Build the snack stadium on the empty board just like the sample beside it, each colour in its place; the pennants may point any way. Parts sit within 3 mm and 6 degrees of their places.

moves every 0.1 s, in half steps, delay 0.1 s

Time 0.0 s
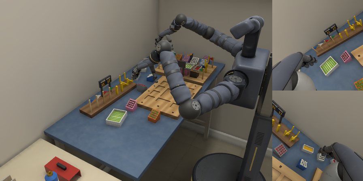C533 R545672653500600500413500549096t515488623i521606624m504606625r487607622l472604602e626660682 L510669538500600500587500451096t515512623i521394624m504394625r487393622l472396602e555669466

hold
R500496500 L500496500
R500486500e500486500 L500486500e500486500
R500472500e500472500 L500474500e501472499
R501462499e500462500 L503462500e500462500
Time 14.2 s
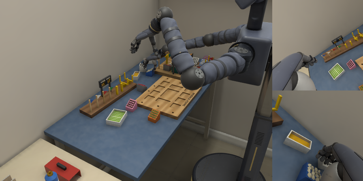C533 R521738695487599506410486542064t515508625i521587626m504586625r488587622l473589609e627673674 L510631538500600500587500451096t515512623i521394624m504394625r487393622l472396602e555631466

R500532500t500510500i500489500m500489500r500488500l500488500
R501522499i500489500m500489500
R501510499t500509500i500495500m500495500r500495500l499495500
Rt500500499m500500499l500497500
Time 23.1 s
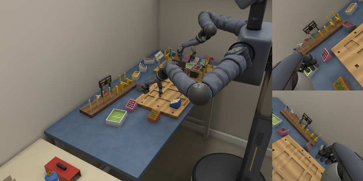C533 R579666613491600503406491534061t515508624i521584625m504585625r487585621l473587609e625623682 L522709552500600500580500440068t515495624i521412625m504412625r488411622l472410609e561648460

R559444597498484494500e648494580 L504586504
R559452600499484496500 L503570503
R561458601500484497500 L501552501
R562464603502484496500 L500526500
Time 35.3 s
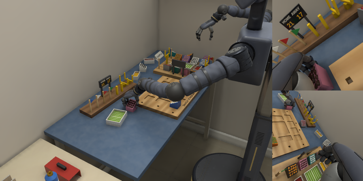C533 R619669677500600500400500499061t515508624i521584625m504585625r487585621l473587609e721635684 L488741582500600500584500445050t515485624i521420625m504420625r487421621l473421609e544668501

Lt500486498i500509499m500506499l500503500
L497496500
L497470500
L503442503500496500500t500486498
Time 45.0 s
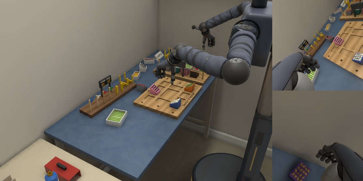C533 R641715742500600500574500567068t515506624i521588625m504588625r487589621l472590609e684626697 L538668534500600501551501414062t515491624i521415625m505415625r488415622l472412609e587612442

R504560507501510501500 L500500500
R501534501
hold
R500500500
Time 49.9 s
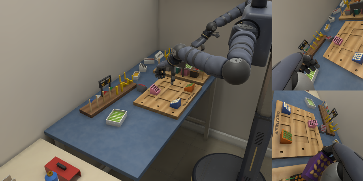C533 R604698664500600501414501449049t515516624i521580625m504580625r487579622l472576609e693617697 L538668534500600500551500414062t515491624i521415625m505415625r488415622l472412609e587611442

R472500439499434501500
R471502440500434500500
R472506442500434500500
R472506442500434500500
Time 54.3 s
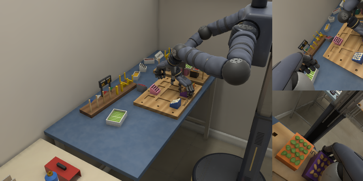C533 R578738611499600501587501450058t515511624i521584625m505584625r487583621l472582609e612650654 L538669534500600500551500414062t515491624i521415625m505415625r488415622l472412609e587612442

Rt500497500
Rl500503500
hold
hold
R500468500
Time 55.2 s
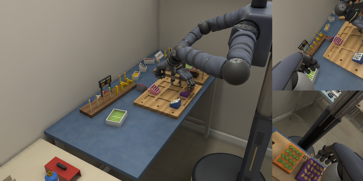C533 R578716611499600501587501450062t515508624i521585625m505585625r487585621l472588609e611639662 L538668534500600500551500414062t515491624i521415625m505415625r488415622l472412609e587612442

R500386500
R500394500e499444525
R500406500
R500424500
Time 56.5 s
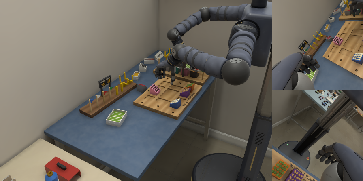C533 R580688612500600501585501448062t515508624i521585625m505585625r487585621l472588609e615623671 L537669536500600501549501413062t515491624i521415625m505415625r488415622l472412609e584612444

R501502504 L500500506 B500500451
B500500441
R502500504 B500500434
B500500430
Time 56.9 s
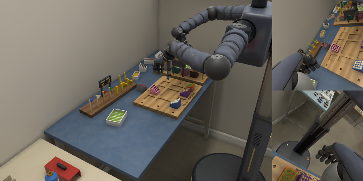C533 R590689626500600501575501434062t515508624i521585625m505585625r487585621l472588609e634624677 L535669559500600500533500406062t515491624i521415625m505415625r488415622l472412609e565612459

R502498501 L503498500 B500500427
B500500428
L502500501 B500500432
B500500439
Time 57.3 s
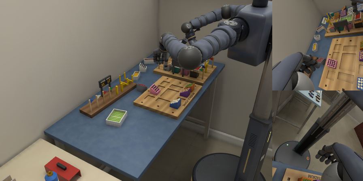C533 R604688639500600501561501421062t515508624i521585625m505585625r487585621l472588609e661623680 L538668583500600500515500401062t515491624i521415625m505415625r488415622l472412609e546612483

B500500449
R499500497 L499500497 B500500461
B500500474
L497500495 B500500488
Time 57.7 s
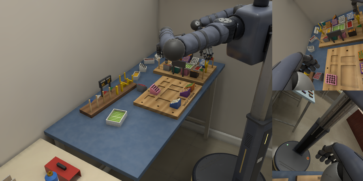C533 R617688646500600501549501413062t515508624i521585625m505585625r487585621l472588609e676624679 L543669601500600500500500400062t515491624i521415625m505415625r488415622l472412609e537612498

R497500497 L497500495 B506500498
B518500501
B532500501
B544500500
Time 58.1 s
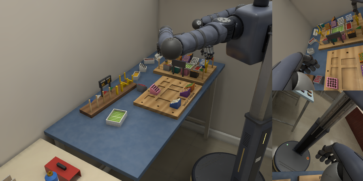C533 R615688649500600501548502412062t515508624i521585625m505585625r487585621l472588609e673624686 L541668604500600501499501400062t515491624i521415625m505415625r488415622l472412609e534612504

B553500500
B558500500
L499500502 B558500500
B554500500
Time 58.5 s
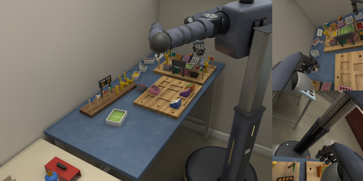C533 R603689672500600501548501412062t515508624i521585625m505585625r487585621l472588609e661624707 L528669627500600500499500400062t515491624i521415625m505415625r488415622l472412609e521612526

B547500500
B536500500
B522500500
B509500501
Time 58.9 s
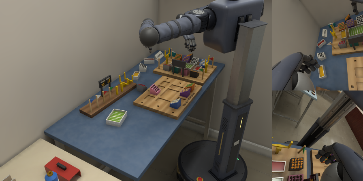C533 R593689689500600500548500412062t515508624i521585625m505585625r487585621l472588609e653624721 L518669644500600500499500400062t515491624i521415625m505415625r488415622l472412609e513612540

B501500505
B499500513
B499500523
B500500532
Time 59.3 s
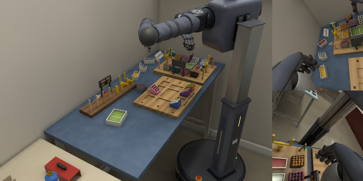C533 R592688687500600501550501414062t515508624i521585625m505585625r487585621l472588609e648624722 L519668640500600500502500400062t515491624i521415625m505415625r488415622l472412609e516612535

L495502502 B500500540
R497500501 B500500547
B500500554
B500500560
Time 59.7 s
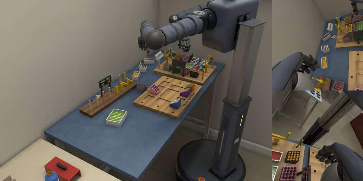C533 R580689681500600501561501421062t515508624i521585625m505585625r487585621l472588609e631624722 L514669625500600500514500401062t515491624i521415625m505415625r488415622l472412609e526612519

L502500496 B500500566
R498500499 B500500571
B500500575
L500500500 B500500577
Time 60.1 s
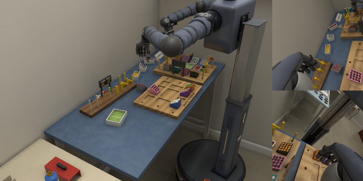C533 R563688665500600501578501437062t515508624i521585625m505585625r487585621l472588609e606624718 L512669595500600500537500407062t515491624i521415625m505415625r488415622l472412609e547612497

B500500579
L503498497 B500500581
B500500582
B500500580
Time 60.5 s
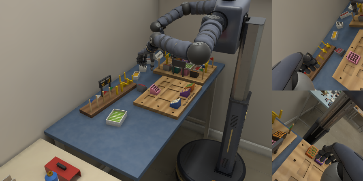C533 R551688647499600501590501455062t515508624i521585625m505585625r487585621l472588609e578624706 L516669568500600500556500417062t515491624i521415625m505415625r488415622l472412609e575612478

B500500578
B500500575
B500500571
B500500566
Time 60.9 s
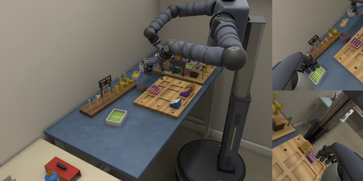C533 R542688623499600501598501480062t515508624i521585625m505585625r487585621l472588609e555624690 L529669537500600500576500435062t515491624i521415625m505415625r488415622l472412609e605612467

B500500561
B500500554
L499500503 B500500547
B500500540
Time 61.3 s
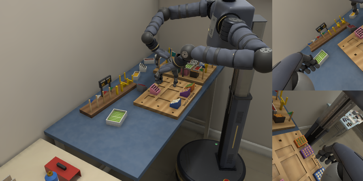C533 R540688608499600500600501495062t515508624i521585625m505585625r487585621l472588609e542624675 L540669521500600500585500447062t515491624i521415625m505415625r488415622l472412609e628612463

B500500532
R500500502 B500500523
L499500504 B500500514
R499500504
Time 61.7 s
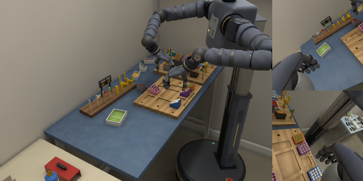C533 R540688599499600500600501505062t515508624i521585625m505585625r487585621l472588609e536624667 L548669513500600500589501455062t515491624i521415625m505415625r488415622l472412609e638612463

hold
hold
hold
hold
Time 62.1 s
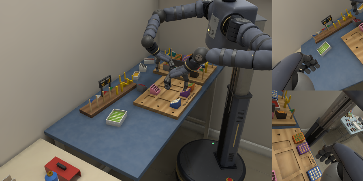C533 R540688600499600500600501505062t515508624i521585625m505585625r487585621l472588609e536624667 L548669513500600500589500455062t515491624i521415625m505415625r488415622l472412609e638612462

hold
E491504
E468516
E438531
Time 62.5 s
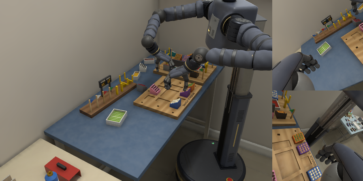C533 R540688600499600500600501505062t515508624i521585625m505585625r487585621l472588609e536624667 L548669513500600500589500455062t515491624i521415625m505415625r488415622l472412609e638612462

E415543
E411545
E429536
hold
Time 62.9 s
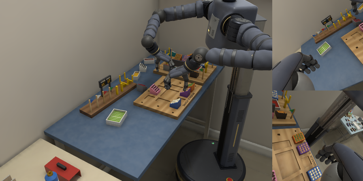C533 R540688600499600500600501505062t515508624i521585625m505585625r487585621l472588609e536624667 L548669513500600500589500455062t515491624i521415625m505415625r488415622l472412609e638612462

hold
hold
hold
hold
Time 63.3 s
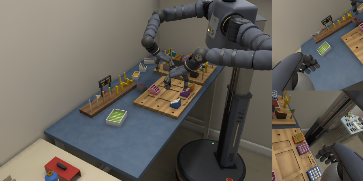C533 R540688600499600500600501505062t515508624i521585625m505585625r487585621l472588609e536624667 L548669513500600500589500455062t515491624i521415625m505415625r488415622l472412609e638612462

hold
hold
R493492510500516500500t500497500i500503500m499504500r500504500l501501500
R482484520500534500500
R475490530500548500500
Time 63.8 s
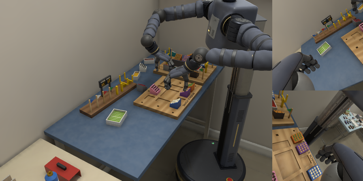C533 R538687601499600500600501492066t515506624i521587625m504587625r487588621l473589609e537623672 L548669513500600500589500455062t515491624i521415625m505415625r488415622l472412609e638612462

R471504535500556500500m500501500l500502499
R469512536500560500500e521502568
R468516538500562500500e524500569
R468520538500562500500l500499501e529504568
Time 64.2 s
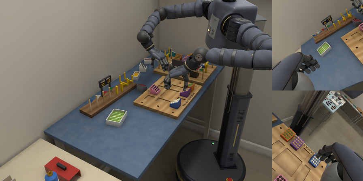C533 R531689609499600501586501450068t515505624i521588625m504588625r487589621l473590608e541624686 L548669513500600500589500455062t515491624i521415625m505415625r488415622l472412609e638612462

R469522536498562501500e532506566
R468524535498562501500l500499501e533506560
R469526536499562498500l500501500e534508555
R468528538500562500500e533504550
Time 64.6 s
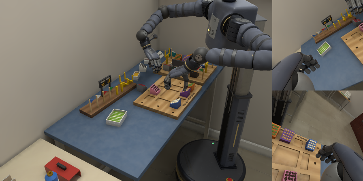C533 R524694617500600501553500416068t515505624i521588625m504588625r487589621l473589609e548625700 L548669513500600500589500455062t515491624i521415625m505415625r488415622l472412609e638612463

R468530538498560501500
R469532536498560501500
R468536535500562500500
R468540535500562500500
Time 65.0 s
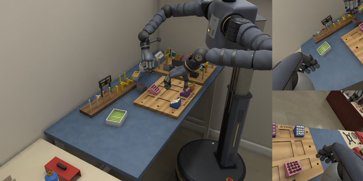C533 R517701625500600500509500400068t515505624i521588625m504588625r487589621l473590609e555627709 L548669513500600500589500455062t515491624i521415625m505415625r488415622l472412609e638612462

R469542536501562502500e519494523
R469548536501562502500e514494517
R468554535498560501500e509502509
R471562532498554501500e507514503
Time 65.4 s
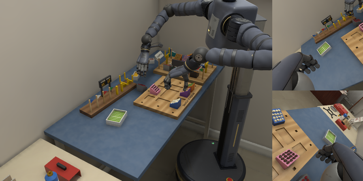C533 R510712633500600500463500407068t515505624i521588625m504588625r487589621l473591609e559626712 L548669513500600500589500455062t515491624i521415625m505415625r488415622l472412609e638612462

R475564527500546500500e505526497
R486560518500532500500e500530490
R493552510500518500500
R497530502501508502500
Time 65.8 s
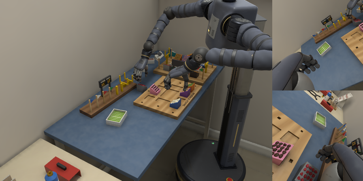C533 R506725637500600500441500419068t515505624i521588625m504588625r487589621l473591609e559632711 L548669513500600500589500455062t515491624i521415625m505415625r488415622l472412609e638612462

R498510501
hold
R501498502500500500500
R500502500
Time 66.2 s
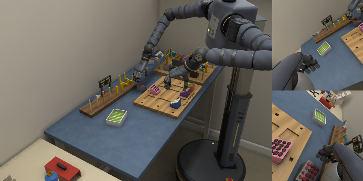C533 R506726637500600500440500420068t515505624i521588625m504588625r487589621l473591609e559634710 L548669513500600500589500455062t515491624i521415625m505415625r488415622l472412609e638612462

R497516500
R496532501
R498544501
R500550500
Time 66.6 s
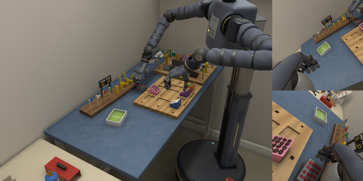C533 R506732638500600500440500420068t515505624i521588625m504588625r487589621l473591609e558637708 L548669513500600500589500455062t515491624i521415625m505415625r488415622l472412609e638612462

R500546500
R500538500t500504500i500495500m500496500r500495500l500496500
R500530500500500500500t500512500i500487500m500488500r500487500l500488500
R501522502t500512500m500488500l500488500
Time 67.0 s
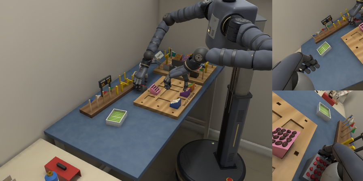C533 R506742637500600500440500420054t515512624i521580625m504581626r487581621l473582609e557641704 L548669513500600500589500455062t515491624i521415625m505415625r488415622l472412609e638612462

R500510500t500510500i500495500m500493500r500495500l500496500
R500504500t500499500m500500499l500496500
Rt500505500i499498500m500500499
Rt500511498i499494499m500498499r500499500
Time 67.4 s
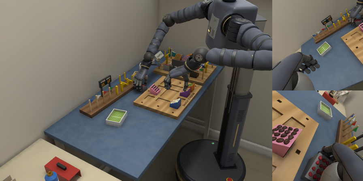C533 R506742637500600500440500420052t515512625i521579625m504579625r487579621l473577609e557642703 L548669513500600500589500455062t515491624i521415625m505415625r488415622l472412609e638612462

Rt501515498i499492499m500496500
hold
R500494500t501515498i500491499m500495500r501498500l500498500
R501466502
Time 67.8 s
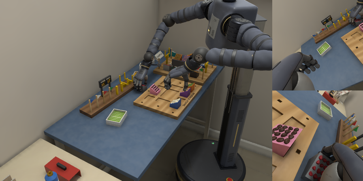C533 R506742638500600500440500420050t516514624i521578625m504579625r487579621l473576609e557642704 L548669513500600500589500455062t515491624i521415625m505415625r488415622l472412609e638612462

R503438500500502500500
R517442503499514498500t500515498r500498500
R530462508499528498500
R534472510500534500500
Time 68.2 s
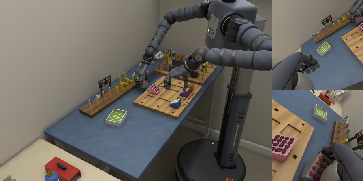C533 R510731639501600500430500429049t516514624i521578625m504578625r488579621l473574609e564641712 L548669513500600500589500455062t515491624i521415625m505415625r488415622l472412609e638612462

R539476514501542502500
R550482516500554500500
R559486517500562500500
R560490519501564502500
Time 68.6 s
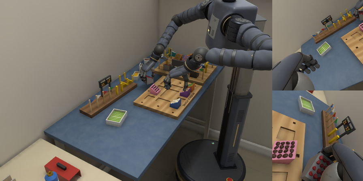C533 R522727642500600500407500463049t516514624i521578625m504578625r488579622l473574609e578649718 L548669513500600500589500455062t515491624i521415625m505415625r488415622l472412609e638612462

R562494518501564502500
R562498518500564500500
R560504516500564500500
R562508515500564500500
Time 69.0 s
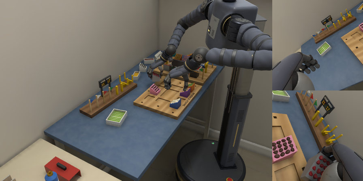C533 R533726646499600500400499505049t516514624i521578625m504578625r488578622l473574609e588657718 L548669513500600500589500455062t515491624i521415625m505415625r488415622l472412609e638612462

R559512514500560497500e521538478
R554516514500554497500e518534477
R544524510502542499500e518532477
R533530506502530499500e515528480
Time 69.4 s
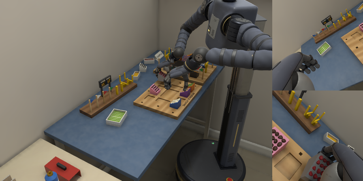C533 R545729649499600500410500545049t516514624i521578625m504578625r488578622l473574609e593664713 L548669513500600500589500455062t515491624i521415625m505415625r488415622l472412609e638612462

R520524503502520499500
R508512501
hold
Rt499515498
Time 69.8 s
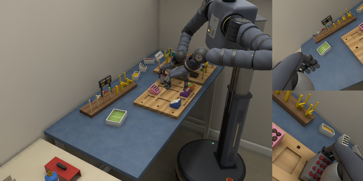C533 R547732650500600500415499553049t516514624i521578625m504578625r488578622l473574609e595667711 L548669513500600500589500455062t515491624i521415625m505415625r488415622l472412609e638612462

hold
R500502500
R500508500
R500512500500500497500
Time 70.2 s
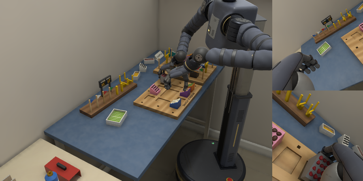C533 R547734650500600500415500552049t515514624i521578625m504578625r488579622l473574609e595667711 L548669513500600500589500455062t515491624i521415625m505415625r488415622l472412609e638612462

R501512502
R500510500
R500510500
R500508500
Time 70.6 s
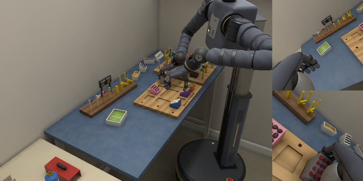C533 R547736650501600501415501552049t515514624i521578625m504578625r488579622l473574609e595668710 L548669513500600500589500455062t515491624i521415625m505415625r488415622l472412609e638612462

R501508502
R502508499
R502510499
R500510500
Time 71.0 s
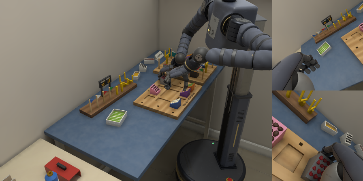C533 R547738650501600501415500552049t515514624i521578625m504578625r488579622l473574609e595668710 L548669513500600500589500455062t515491624i521415625m505415625r488415622l472412609e638612462

hold
hold
hold
hold
